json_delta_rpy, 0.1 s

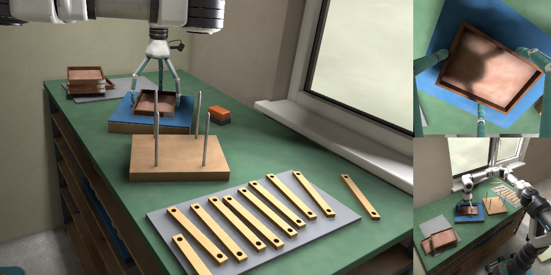R 412 -519 871, 3 -1 -100, -99 16 -3, 143, tips 0 -75 200, 68 36 201, -72 38 200. Base. Camera -731 -482 1290, 88 -17 -44, -15 -99 8

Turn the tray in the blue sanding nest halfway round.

{"arm": {"position": {"x": -1.0, "y": 0.3, "z": 1.5}, "rotation": {"roll": 0.0, "pitch": 0.0, "yaw": 3.9}, "grip": 0.72, "index": {"index_x": -1.1, "index_y": 0.6, "index_z": -0.1}, "middle": {"middle_x": 1.6, "middle_y": 1.5, "middle_z": 0.1}}}
